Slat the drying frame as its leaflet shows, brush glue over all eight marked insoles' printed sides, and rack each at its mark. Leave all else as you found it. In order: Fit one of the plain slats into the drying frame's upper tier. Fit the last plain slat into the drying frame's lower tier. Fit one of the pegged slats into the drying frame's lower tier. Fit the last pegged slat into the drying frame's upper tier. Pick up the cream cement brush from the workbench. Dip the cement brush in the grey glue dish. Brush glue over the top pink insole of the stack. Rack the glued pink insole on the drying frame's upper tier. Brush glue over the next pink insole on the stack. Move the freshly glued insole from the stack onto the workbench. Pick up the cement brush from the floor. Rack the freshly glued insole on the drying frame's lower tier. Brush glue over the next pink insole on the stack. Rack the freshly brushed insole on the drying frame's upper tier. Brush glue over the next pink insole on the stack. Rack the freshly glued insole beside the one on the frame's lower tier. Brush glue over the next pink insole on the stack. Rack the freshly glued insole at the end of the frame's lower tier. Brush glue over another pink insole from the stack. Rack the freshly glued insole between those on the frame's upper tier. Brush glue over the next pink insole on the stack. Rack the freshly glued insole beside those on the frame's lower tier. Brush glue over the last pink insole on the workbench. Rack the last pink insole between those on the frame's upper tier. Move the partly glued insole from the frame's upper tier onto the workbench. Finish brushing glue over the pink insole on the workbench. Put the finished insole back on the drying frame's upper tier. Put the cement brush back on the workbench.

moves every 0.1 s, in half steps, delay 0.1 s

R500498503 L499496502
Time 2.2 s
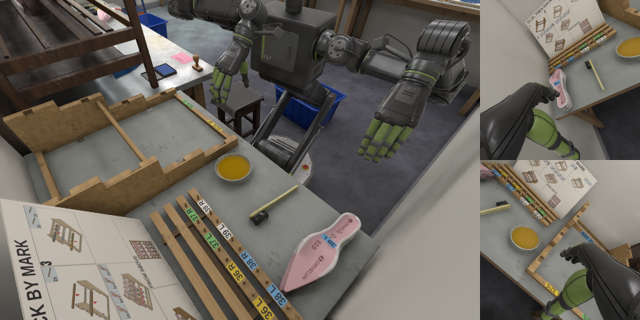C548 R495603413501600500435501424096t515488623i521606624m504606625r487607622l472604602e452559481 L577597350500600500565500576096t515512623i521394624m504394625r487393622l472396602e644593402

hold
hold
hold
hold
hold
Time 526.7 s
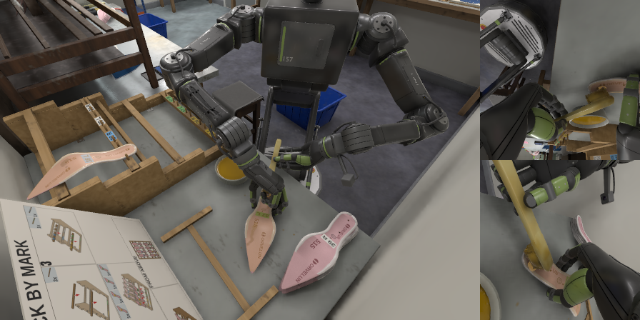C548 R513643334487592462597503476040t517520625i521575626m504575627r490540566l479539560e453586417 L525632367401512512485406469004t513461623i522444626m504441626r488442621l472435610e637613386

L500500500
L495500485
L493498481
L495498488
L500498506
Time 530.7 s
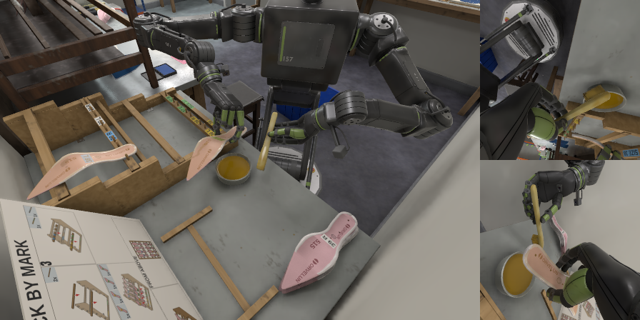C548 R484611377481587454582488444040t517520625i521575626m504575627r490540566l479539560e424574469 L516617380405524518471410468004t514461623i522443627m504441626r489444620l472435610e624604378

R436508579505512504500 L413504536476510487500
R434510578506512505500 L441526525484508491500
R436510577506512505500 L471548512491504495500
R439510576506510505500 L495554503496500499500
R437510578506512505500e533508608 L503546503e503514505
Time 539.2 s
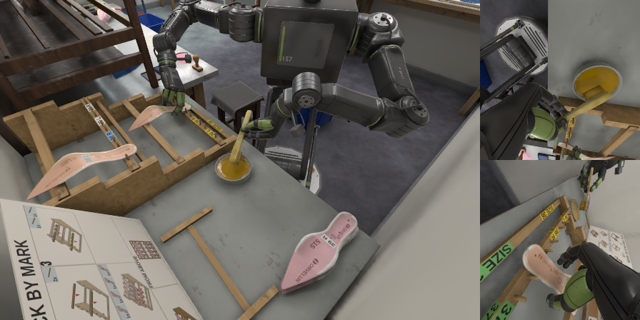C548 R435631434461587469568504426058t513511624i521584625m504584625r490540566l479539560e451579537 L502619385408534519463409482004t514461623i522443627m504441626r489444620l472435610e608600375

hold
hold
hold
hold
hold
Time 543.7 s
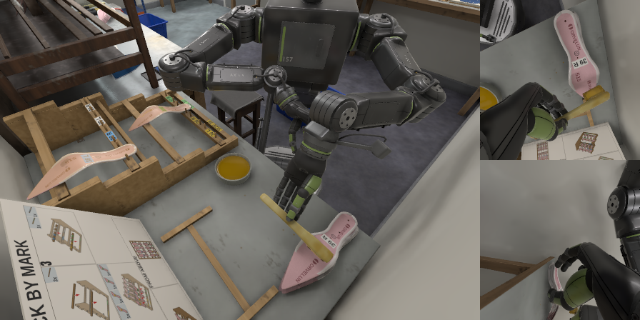C548 R548624364487564425598495478040t515519624i524574625m507574625r490540566l478539559e456589415 L523610309449540424481408465004t514461623i522443627m504441626r489444620l472435610e605583371

R565508419472508505500
R563508419472508505500e583534463
R564508418472506505500e583530469
R564508418470506503500e585530476
R561510418472508505500
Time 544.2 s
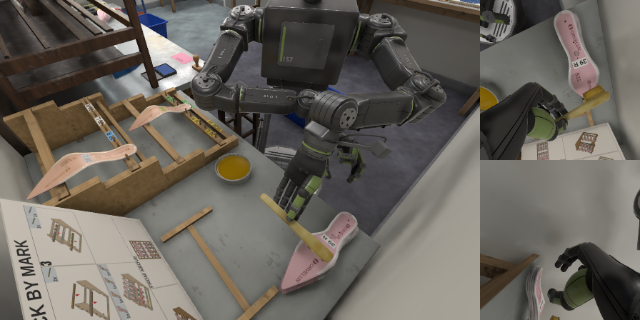C548 R567626341479543412596492473040t515519624i524574625m507574625r490540566l478539559e480598405 L523610309449540424481408465004t514461623i522443627m504441626r489444620l472435610e605582371

R556516421475508505500
R546522426478506504500e580550503
R522530445e552548511
R499536467494500500500e522530511
R490524484
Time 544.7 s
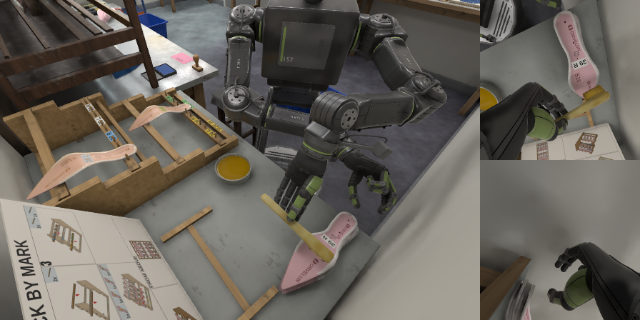C548 R577632324474529408595490470040t515519624i524574625m507574625r490540566l478539559e497608406 L524610308449539424481408465004t514461623i522443627m504441626r489444620l472435610e605582371

hold
hold
hold
R499498502
hold
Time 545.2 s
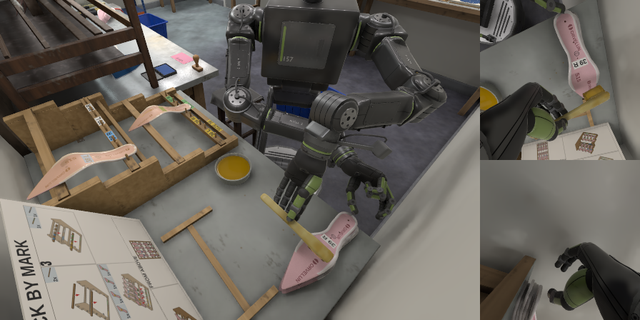C548 R576634323474528408595490470040t515519624i524574625m507574625r490540566l478539559e498608406 L523610309449539424481408465004t514461623i522443627m504441626r489444620l472435610e605582371

L497496503
L496496505
hold
hold
hold
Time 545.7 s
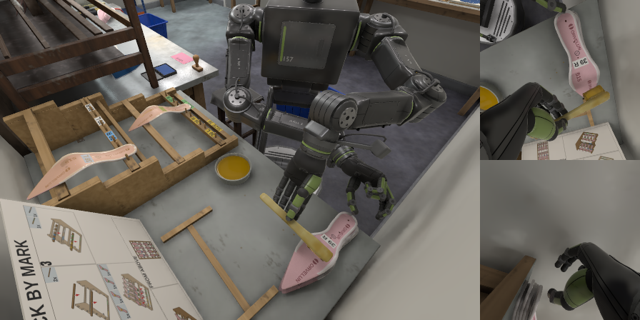C548 R576634323474528408595490470040t515519624i524574625m507574625r490540566l478539559e498608406 L523610309449539424481408465004t514461623i522443627m504441626r489444620l472435610e605582371

hold
R496506505
R495514506
R496518505
R499516502
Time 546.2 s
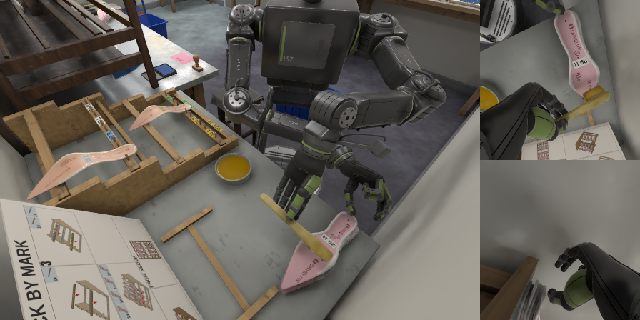C548 R576637324474528408595490470040t515519624i524574625m507574625r490540566l478539559e497610407 L523610309449539424481408465004t514461623i522443627m504441626r489444620l472435610e605582371

R500510503
Rt501500501
Rt503500501
hold
Rt504500500
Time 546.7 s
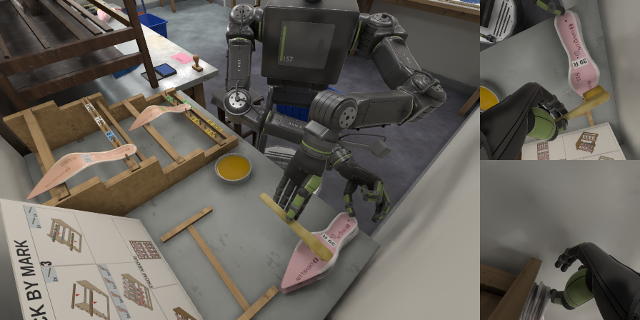C548 R576638324474528408595490470040t512520624i524574625m507574625r490540566l478539559e498611407 L523610309449539424481408465004t514461623i522443627m504441626r489444620l472435610e605582371

R499502502t505500500
hold
R499502502t506499501
Rt507499501
hold
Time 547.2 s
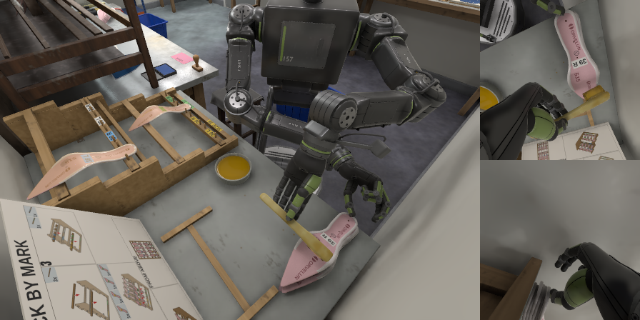C548 R576638324474528408595490470040t512520624i524574625m507574625r490540566l478539559e498611407 L523610309449539424481408465004t514461623i522443627m504441626r489444620l472435610e605582371

Rt508499500
hold
Rt509499500
L500500506496500502500
L504502517490498505500
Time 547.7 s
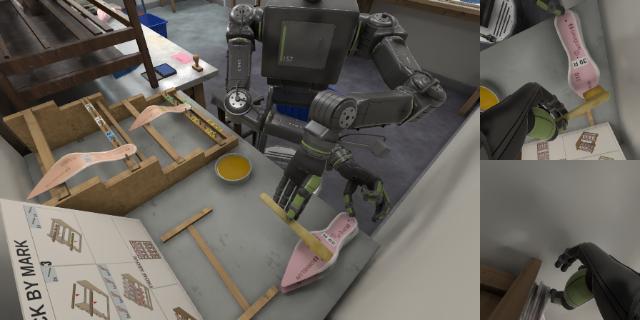C548 R576638324474528407595490470040t513520624i524574625m507574625r490540566l478539559e498611407 L523610309448538423482408466004t514461623i522443627m504441626r489444620l472435610e605583371

Rt509499500 L508506531485498511500
L513510543477498517500
Rt510499500 L513516552473498519500
Rt510499501 L514518554472498520500
L510524546476498519500
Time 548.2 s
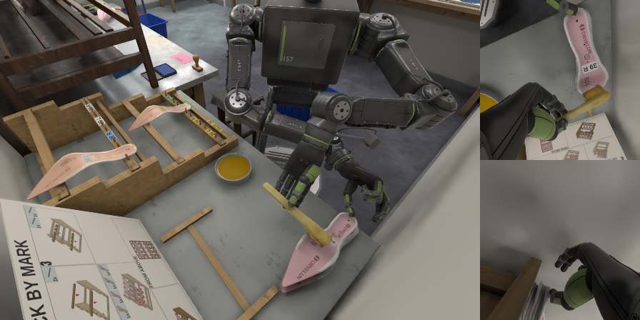C548 R576638324474527407595490470040t514519624i524574625m507574625r490540566l478539559e498611407 L526612320446513417497401486004t514461623i522443627m504441626r489444620l472435610e620592373

L505536528485498511500
Rt510500500 L498544514
L495542509497500500500
Rt511499500 L505530494500500503500
Rt511499500 L529510467506500505500
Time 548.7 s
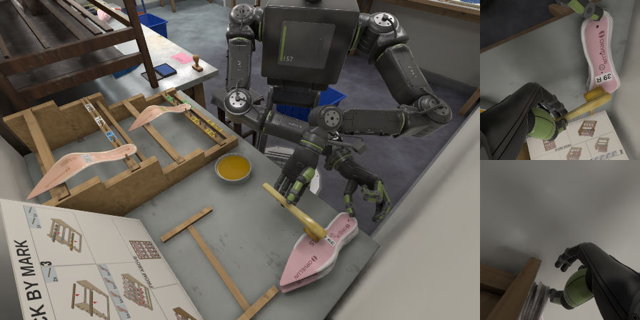C548 R576638324474527407595490470040t514520624i524574625m507574625r490540566l478539559e498611407 L527622324446504416503400493004t514461623i522444626m504441626r488442621l472435610e624601377

R499506502 L547494446508500507500
L554490438508502509500
L533492462
R497506503501500498500 L488498514498500499500
Rt512500500 L452506551494500492500e464506493
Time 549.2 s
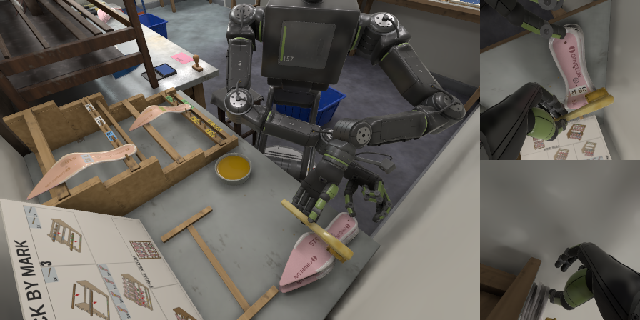C548 R576638324474527407595491470041t514519624i524574625m507574625r490540566l478539559e498611407 L535621314445505417507401489004t513461623i522444626m504441626r488442621l472435610e630599378

L440508562492500491500
L461502538
R499506502 L506498490502500501500
L541492450508500507500
L552488437508500509500
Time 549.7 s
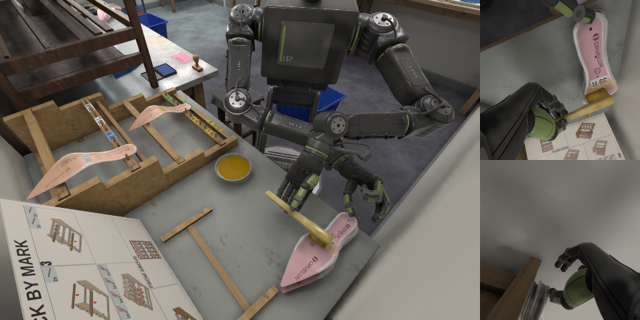C548 R576638324474527407595491470040t514520624i524574625m507574625r490540566l478539559e498611407 L531622317445505416505401490004t513461623i522444626m504441626r488441621l472435610e627600377

L533490460505500507500
Rt512499500 L487500512498500499500
L451506550495500493500
Rt513500500 L439508564495500490500
L457502537501500490500
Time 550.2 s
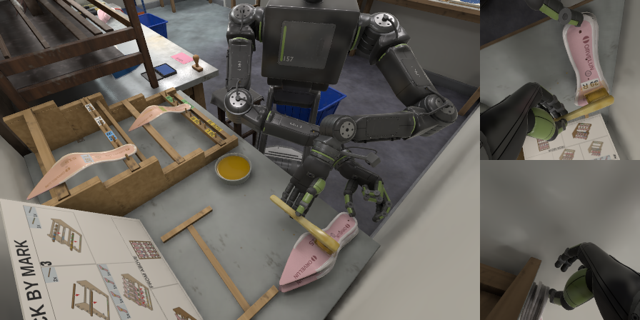C548 R576638324474527407595491470040t515519624i524574625m507574625r490540566l478539559e498611407 L527622320445505416504400491004t513461623i522444626m504441626r488441621l472435610e624601376

L494490479515500489500e478470486
L522484432525498490500e486452483
L530486414526498488500
L510492445522500487500
L475496507511500491500
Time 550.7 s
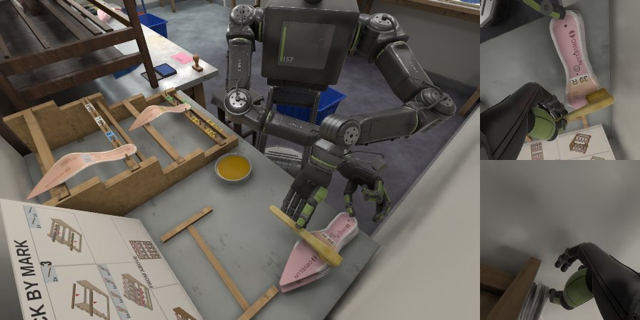C548 R576638324474527407595491470041t515519624i524574625m507574625r490540566l478539559e498611407 L530621307448527419493404473004t513461623i522444626m504441626r488441621l472435610e617591373

L444500555502500494500
L435502571500500494500
L460500542501500496500
L506498487503500500500
L546496442504500501500
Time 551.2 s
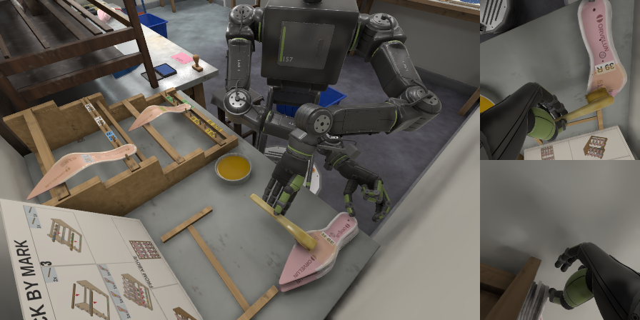C548 R576637324474527407595491471039t515520624i524574625m507574625r490540566l478539559e498611407 L520622316449530419489405472004t513461623i522444626m504441626r488441621l472435610e609591372

Rt512498501 L559496427503500503500
L547496443503498503500
L524498473
hold
hold
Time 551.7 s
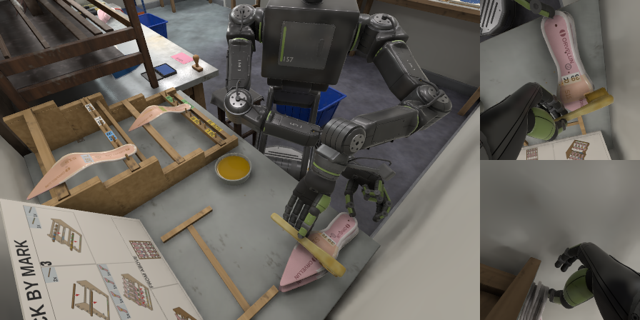C548 R576637324474527407595491471040t515519625i524574625m507574625r490540566l478539559e498611407 L530621304449531420490405469004t513461623i522444626m504441626r488442621l472435610e613590372

Rt512499499 L499498502
hold
L496498505
L475500529
L451502556498502499500
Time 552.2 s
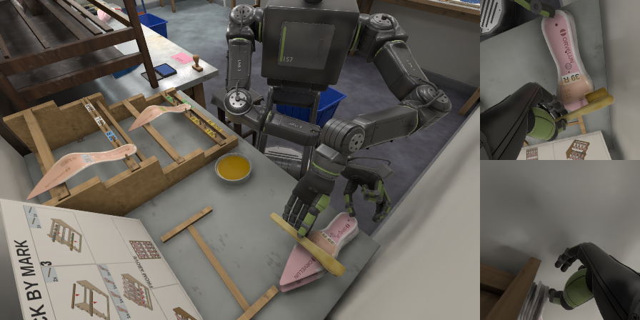C548 R576637324474527407595491471041t515519624i524574625m507574625r490540566l478539559e498611407 L528621306449531420490405469004t513461623i522444626m504441626r488442621l472435610e613590372

Rt511500500 L438502568498502496500
L442502561
L474500512504500495500
L511502454508498497500
L532502421508498497500
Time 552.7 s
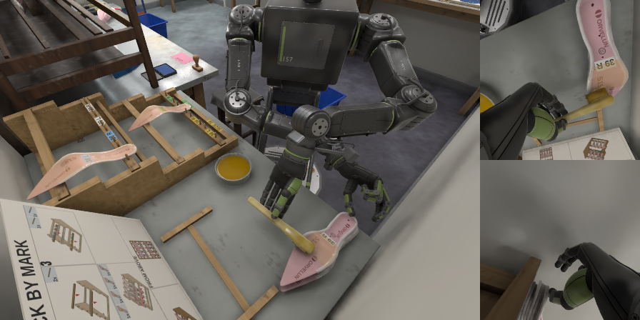C548 R576637324474527407595491471040t515520624i524574625m507574625r490540566l478539559e498611407 L519622312451535420486406468004t513461623i522444626m504441626r488441621l472435610e605590372

Rt510499501 L533504423507500498500
L516502458
L494500500
L482498521
Rt510499500 L482498521
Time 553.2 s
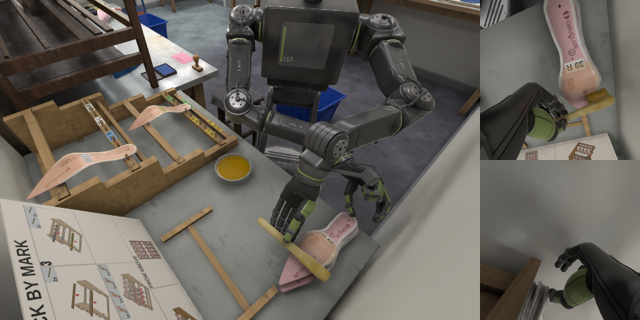C548 R576637324474527407595491470040t515520625i524574625m507574625r490540566l478539559e498611407 L521623304451537421485407465004t513461623i522444626m504441626r488441621l472435610e602588372

L493500508
L509500489
L517498480
L514498483
Rt509499500 L489498512
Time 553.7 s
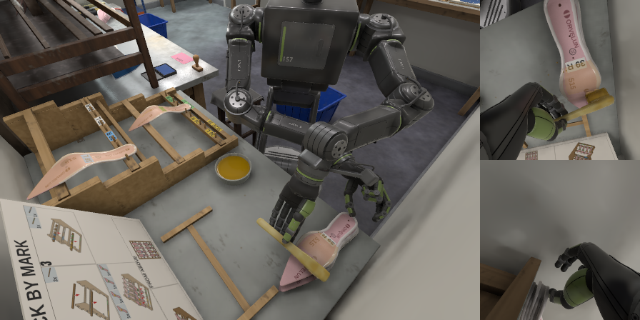C548 R576638324474527407595491471040t515519625i524574625m507574625r490540566l478539559e498611407 L523623302451538421485407465004t513461623i522444626m504441626r488441621l472435610e602588372

L461498545
L443500565
L447500560
L484498515
L527498466
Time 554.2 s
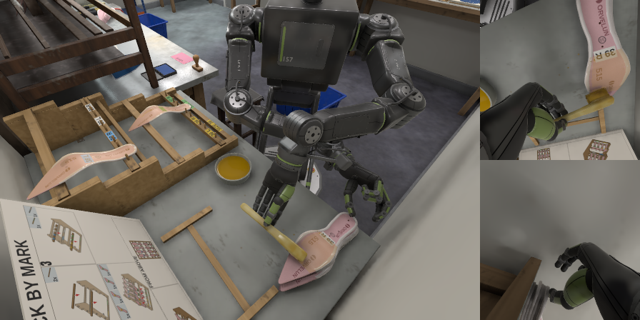C548 R576638324474527407595491471039t515520624i524574625m507574625r490540566l478539559e498611407 L513623313451537421485407465004t513461623i522444626m504441626r488441621l472435610e598589373

Rt509498500 L551500438
L550500440499500502500
L514500483
L470500535
L446500562
